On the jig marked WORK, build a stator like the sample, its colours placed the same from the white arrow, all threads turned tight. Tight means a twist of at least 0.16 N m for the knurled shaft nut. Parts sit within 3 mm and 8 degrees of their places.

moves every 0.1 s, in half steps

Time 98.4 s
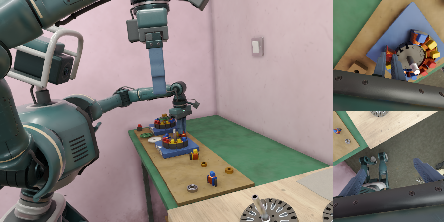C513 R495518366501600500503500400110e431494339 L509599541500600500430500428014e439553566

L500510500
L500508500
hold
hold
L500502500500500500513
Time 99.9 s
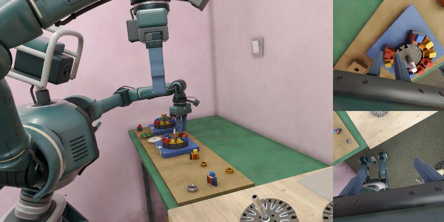C513 R495518366501600500503500400110e431494339 L509596539500600500433500426027e440552566

L514448431500474500500
L519462407500470500500
L522480393501468502500
L522490389501468502500e564480455
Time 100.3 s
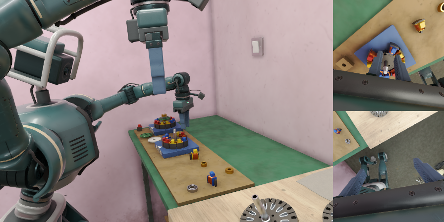C513 R495518366501600500503500400110e431494339 L513587522500600500450500413027e450549559

L523498391500468500500
L523504391499468498500
L521510392500468500500
L521512392500468500500
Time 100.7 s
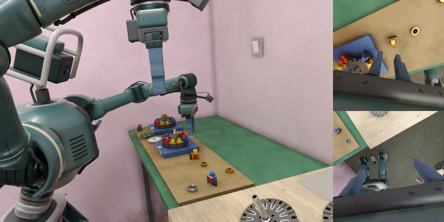C513 R495518366501600500503500400110e431494339 L517588499500600500471500404027e463547548

L521516392500466500500
L521518392499468498500
L523520391499468498500
L522522393499468498500
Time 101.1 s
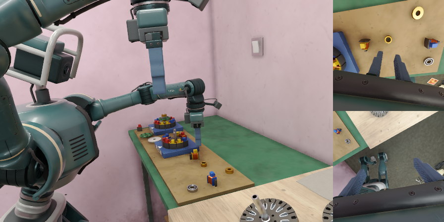C513 R495518366501600500503500400110e431494339 L521591479500600500491500400027e474547533

L522526393500468500500
L522528396500468500500
L519528407499470498500
L515528421499476498500
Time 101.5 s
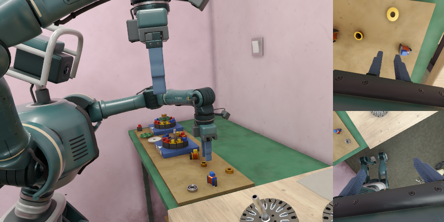C513 R495518366501600500503500400110e431494339 L526597454500600500517500401027e481549514

L511526444499482498500
L508522463500486500500
L504512484
L501504495
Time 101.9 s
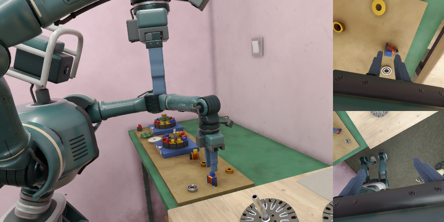C513 R495518366501600500503500400110e431494339 L527601446500600500527500404027e483551506

hold
hold
L500512500
L500524500
L501528502
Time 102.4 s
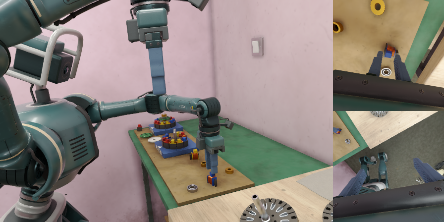C513 R495518366501600500503500400110e431494339 L527604445500600500527500404027e483552506

L501522502499500498500
L500512500
hold
hold
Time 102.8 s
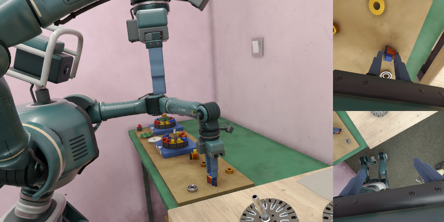C513 R495518366501600500503500400110e431494339 L527607446501600500527500404027e483554507

L500500500500500500473
hold
hold
hold
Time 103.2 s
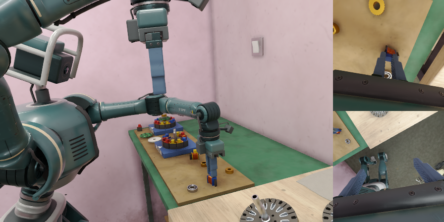C513 R495518366501600500503500400110e431494339 L527607446501600500527500404014e483554507

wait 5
L499492503500502500500
L499484505500506500500
L496478516500516500500
L494478529500524500500
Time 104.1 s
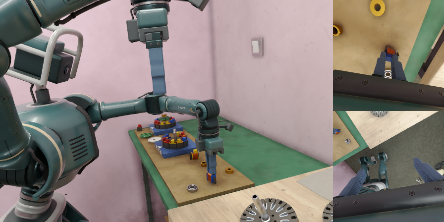C513 R495518366501600500503500400110e431494339 L527604447501600500522500402014e483552508

L492478542500532500500
L491480547501536502500
L490480550501536502500
L490482550500536500500
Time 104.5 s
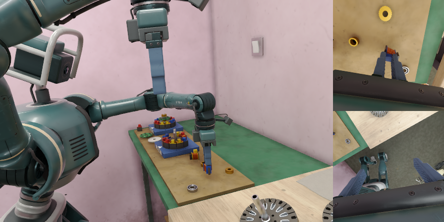C513 R495518366501600500503500400110e431494339 L525600457500600500497500400014e481551517

L490482550498538501500
L490484550498538501500
L491484552500538500500
L491484552502538499500
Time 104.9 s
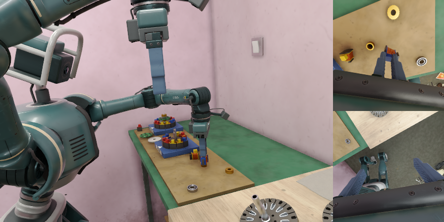C513 R495518366501600500503500400110e431494339 L524597467500600499470499405014e477550526

L490484553501538502500
L489486551501536502500
L491486552500536500500
L490486550500538500500
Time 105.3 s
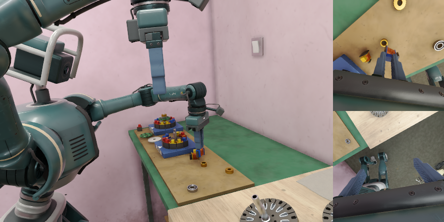C513 R495518366501600500503500400110e431494339 L522594478500600500446500416014e473549535

L491486552500538500500
L491488552500536500500
L490488553500536500500
L489488551500538500500
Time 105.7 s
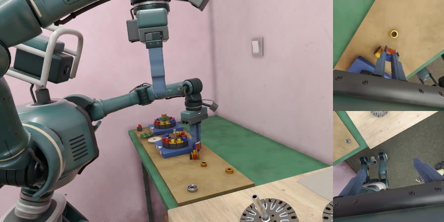C513 R495518366501600500503500400110e431494339 L520591489500600500425500434014e468549542

L489488551500538500500e475488529
L491488552501538502500e472494531
L491488552501536502500e476498526
L490490553500536500500e474500527
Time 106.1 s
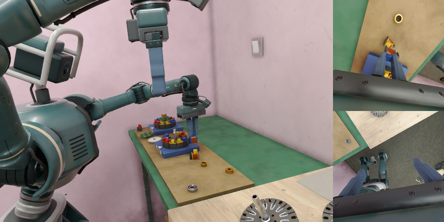C513 R495518366501600500503500400110e431494338 L518589500500600500410500456014e462548549

L490490553500538500500
L490488553500538500500
L491490552500538500500
L491492552500538500500
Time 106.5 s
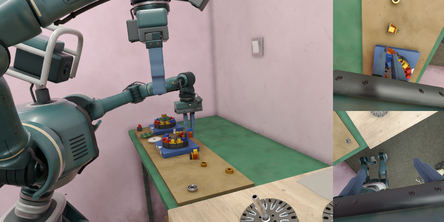C513 R495518366501600500503500400110e431494338 L516587511500600500402500483014e456548554

L490492553500536500500
L489494556500536500500
L491496555500538500500
L490502550500536500500
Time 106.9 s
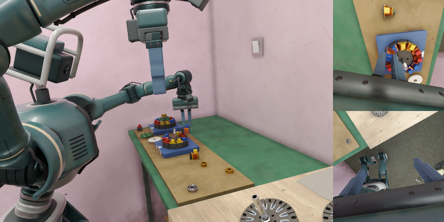C513 R495518366501600500503500400110e431494338 L514585522500600500400500509014e451548559

L494516536500528500500
L496532521500518500500
L498536508
L499528503
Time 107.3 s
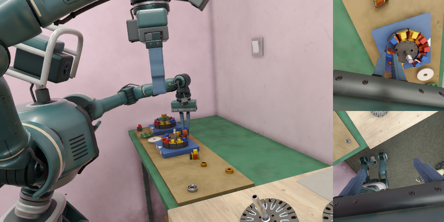C513 R495518366501600500503500400110e431494338 L513591528500600500403500524014e447551561

L500516500
hold
hold
hold
L500500500500502500500
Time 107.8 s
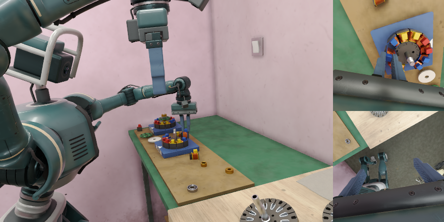C513 R495518366501600500503500400110e431494338 L513593528500600500403500524014e447552562

L499504498
L499510498
L500512500
L500512500
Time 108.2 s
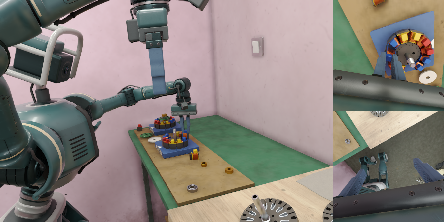C513 R495518366501600500503500400110e431494338 L513595528500600500403500524014e447552562

L500510500
L500510500
L500512500
L500512500
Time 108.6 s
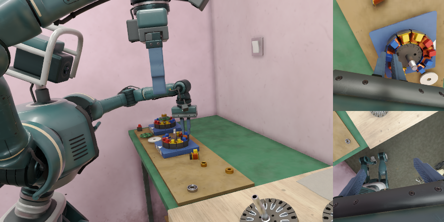C513 R495518366501600500503500400110e431494338 L513597528500600500403500524014e447553562

L500510500
L500510500
L500510500
L500512500
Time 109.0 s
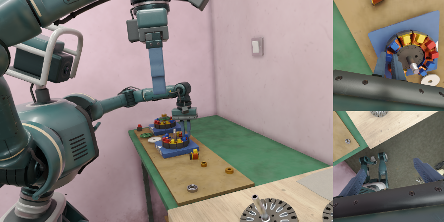C513 R495518366501600500503500400110e431494338 L513599528500600500403500524014e447554562

L500512500
L500508500
hold
L500500500
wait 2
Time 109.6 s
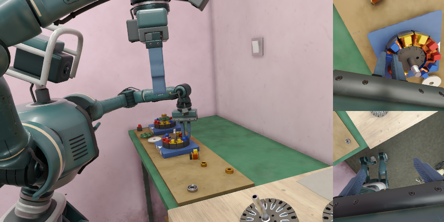C513 R495518366501600500503500400110e431494338 L513601528500600500403500524014e446554562

L500500500500500500513
hold
hold
hold
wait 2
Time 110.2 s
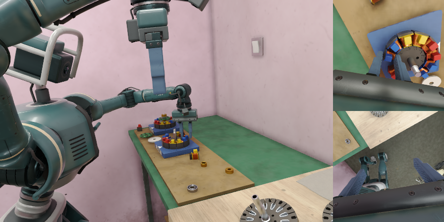C513 R495518366501600500503500400110e431494338 L513601528500600500403500524027e446554562

L500494500
L500484500
L501468495500496500500
L503452486500490500500
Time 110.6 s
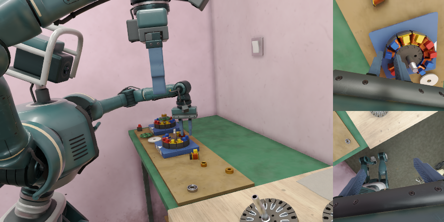C513 R495518366501600500503500400110e431494338 L513596527500600500403500522027e447553562

L509456464500484500500e523474484
L516478434500478500500e539480472
L519504416503472501500e550494463
L521522410501472502500
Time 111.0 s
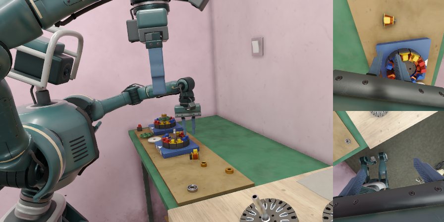C513 R495518366501600500503500400110e431494339 L516593513500600501400500506027e454550556

L519530419500474500500
L514536431499476498500
L512532446499480498500
L506528464500486500500
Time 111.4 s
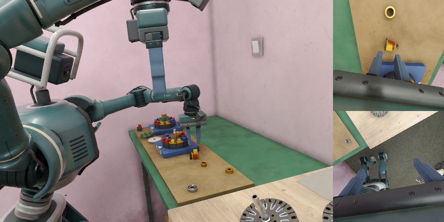C513 R495518366501600500503500400110e431494339 L519600500500600500401500490027e462552549

L504518479500492500500
L502510492500496500500
hold
hold
hold
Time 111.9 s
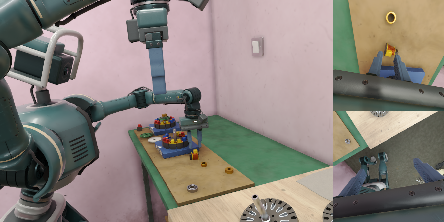C513 R495518366501600500503500400110e431494339 L519602498500600500401500487027e464553548

L500512500
L500524500
L500526500
L500520500
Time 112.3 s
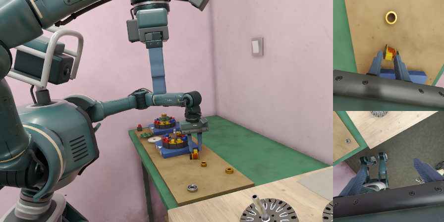C513 R495518366501600500503500400110e431494339 L519606498500600500401500487027e464555548

L500512500
hold
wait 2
L500500500500500500473
hold
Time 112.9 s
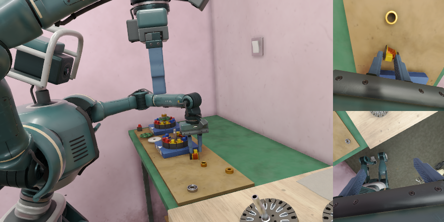C513 R495518366501600500503500400110e431494339 L519607498500600500401500487025e464555548

hold
hold
hold
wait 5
L498494501
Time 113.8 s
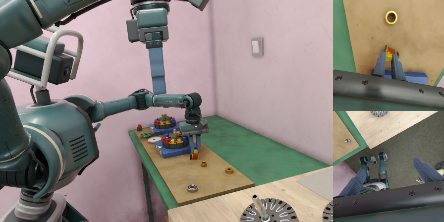C513 R495518366501600500503500400110e431494339 L519607498500600500401500487014e464555548

L499488503500496500500
L497478507500488500500
L492472514500480500500
L488466523500472500500
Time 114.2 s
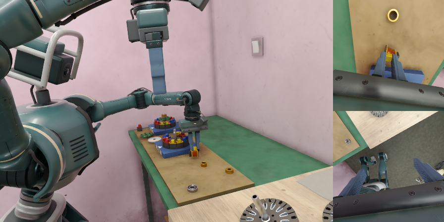C513 R495518366501600500503500400110e431494339 L519603499500600500402500479014e462554549

L485462530500466500500
L483460534500462500500
L481462535500462500500
L481464535500464500500
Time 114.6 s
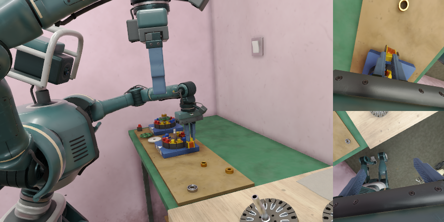C513 R495518366501600500503500400110e431494339 L515595506500600500411500455014e458551553

L481464535500464500500
L480464537500462500500
L482466539500462500500
L480468540500462500500
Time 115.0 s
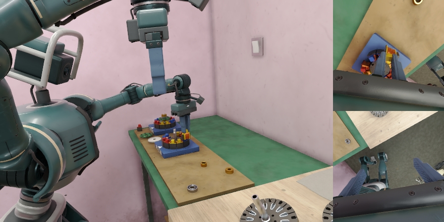C513 R495518366501600500503500400110e431494339 L511588514500600500426500432014e452549558

L479468538500464500500
L479470538501464502500
L480472540501464502500
L479474543500462500500e469490519
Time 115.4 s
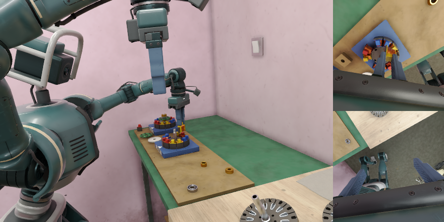C513 R495518366501600500503500400110e431494339 L507582522500600500447500415014e447548561

L477476544500462500500e466488518
L477480544500462500500
L476484545501464502500
L476488545500464500500
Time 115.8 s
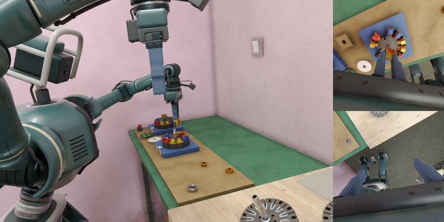C513 R495518366501600500503500400110e431494339 L502577532500600500472500404014e440546565

L475496548502462499500
L477508544502462499500
L480522540501464502500
L484536531500464500500
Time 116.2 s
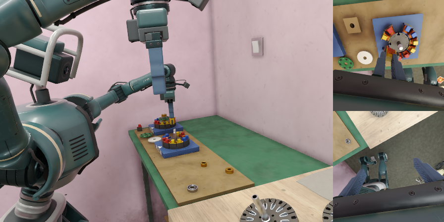C513 R495518366501600500503500400110e431494339 L498579541500600501499501400014e432548568

L489544521500462500500
L493546511500466500500
L497542507500472500500
L499534503500482500500
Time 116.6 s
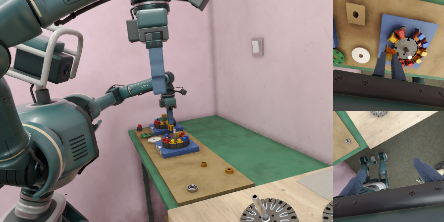C513 R495518366501600500503500400110e431494339 L496588544500600501523501403014e428551570

L500528500500492500500
L500522500
hold
hold
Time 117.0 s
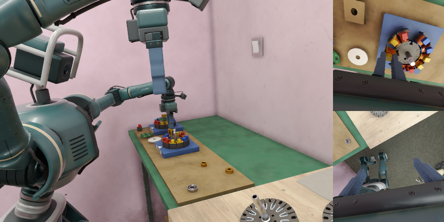C513 R495518366501600500503500400110e431494339 L496593544500600501527501404014e427552570

hold
L499502498
L499506498500502500500
L500510500
L500510500
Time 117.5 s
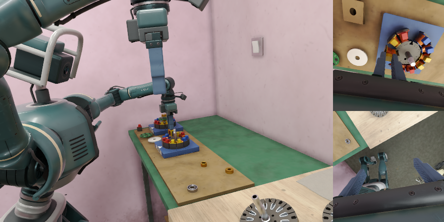C513 R495518366501600500503500400110e431494339 L496594544500600501526501403014e427552570

L500510500
L500510500
L500512500
L500512500
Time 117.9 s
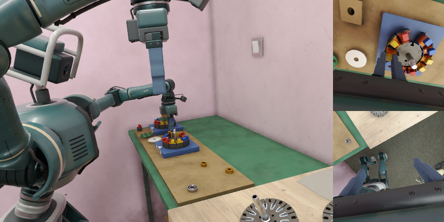C513 R495518366501600500503500400110e431494339 L496596544500600500526500403014e427553570

L500512500
L500510500
L500510500
L500510500
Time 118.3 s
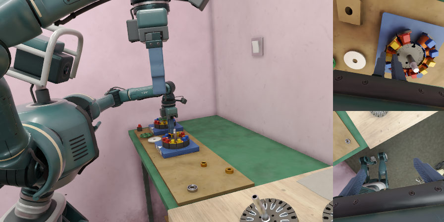C513 R495518366501600500503500400110e431494339 L496599544500600500526500403014e426553571

L500512500
L500512500
L500508500
L500504500
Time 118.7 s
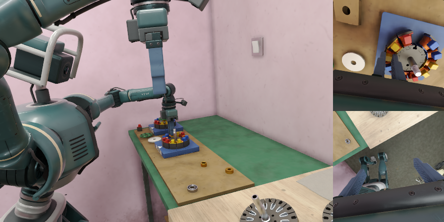C513 R495518366501600500503500400110e431494339 L496601544500600500526500403014e426554571

hold
hold
L500502500500500500513
hold
hold
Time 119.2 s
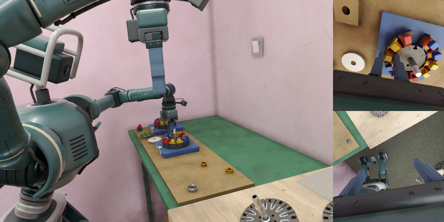C513 R495518366501600500503500400110e431494339 L496601544500600500526500403026e426554571

hold
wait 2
L500492500
L500478500
L493460509500504500500
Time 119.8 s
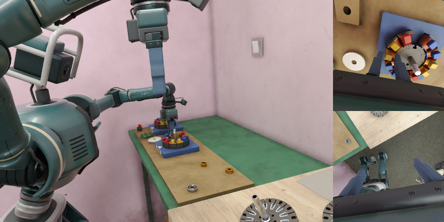C513 R495518366501600500503500400110e431494339 L496600544500600500526500403027e426554571

L484444524500508500500
L470444546500510500500
L453456570500512500500
L441472589500512500500
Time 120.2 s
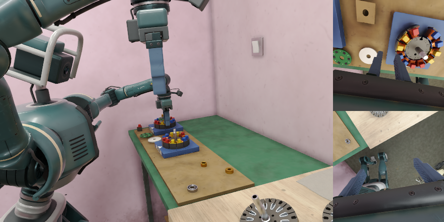C513 R495518366501600500503500400110e431494339 L492590551500600501520501402027e420553572

L437486594500512500500
L436498595500514500500
L436504595501514502500
L436510595501514502500
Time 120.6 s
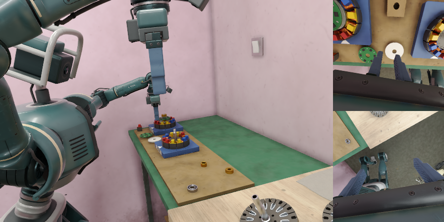C513 R495518366501600500503500400110e431494339 L477587573500600500509500400027e405554573

L437516594500514500500
L437520594500514500500
Re500498500 L439522593501514502500e462512495
L439526593501514502500
